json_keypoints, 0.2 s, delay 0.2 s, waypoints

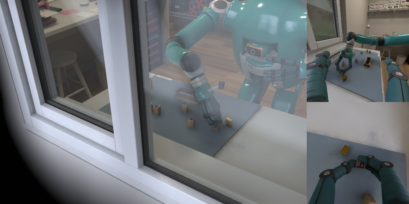R 622 54 805, 4 53 -85, 96 21 18, 10, tips 0 -13 143, 12 7 142, -12 20 146. L 481 168 989, 33 -94 -7, -95 -32 -2, 126, tips 0 75 145, 12 -74 147, -12 -74 147. Camera 1596 551 1521, -67 -55 -50, -61 79 -5
{"right": {"points": [617.0, -10.1, 906.2, 607.7, 50.5, 802.0, 636.3, 56.6, 807.3], "thumb": [0.0, -13.1, 143.0], "index": [11.5, 7.4, 142.0], "middle": [-11.5, 20.3, 146.4]}, "left": {"points": [441.7, 280.7, 997.5, 411.7, 143.8, 987.6, 549.8, 191.3, 990.6], "thumb": [0.0, 75.2, 145.4], "index": [11.5, -74.1, 146.5], "middle": [-11.5, -74.1, 146.5]}}

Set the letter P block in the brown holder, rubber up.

{"right": {"points": [616.4, -10.1, 936.2, 612.4, 51.6, 832.8, 631.6, 55.5, 836.4], "thumb": [0.0, -12.8, 143.7], "index": [11.5, 13.2, 144.9], "middle": [-11.5, 12.7, 144.8]}}
